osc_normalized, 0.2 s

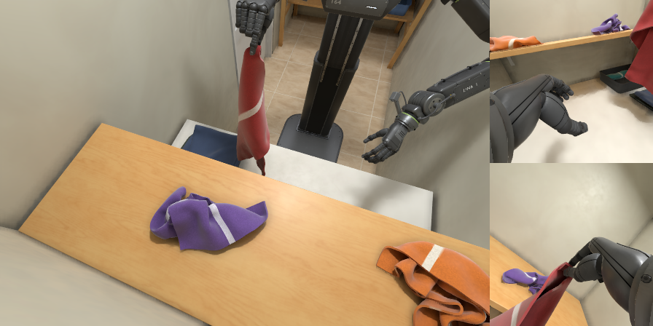R 652 -162 675, 69 1 -72, 72 2 69, 0, tips 13 37 104, 13 49 107, 5 38 53, -8 36 47, -18 35 42. L 552 174 312, 21 -58 -79, -98 -6 -21, 57, tips 13 -4 104, 17 -74 105, 3 -74 106, -11 -75 102, -23 -76 91. Base. Camera 1051 -2 1009, -40 -22 -89, -37 93 -6

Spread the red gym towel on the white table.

[-0.038, 0.116, -0.051, 0.016, 0.009, 0.022, 1.00, 0.000, 0.000, 0.000, 0.000, 0.000, 0.000, 0.000, 0.000, 0.000, 0.000, 0.000, 0.000, 0.000, 0.000, 0.000, 0.001, 0.002, -0.001, 0.000, 0.000, 0.000, -0.40, 0.000, 0.000, 0.000, 0.000, 0.000, 0.000, 0.000, 0.000, 0.000, 0.000, 0.000, 0.000, 0.000, 0.000, 0.000, 0.000, 0.000, 0.000]
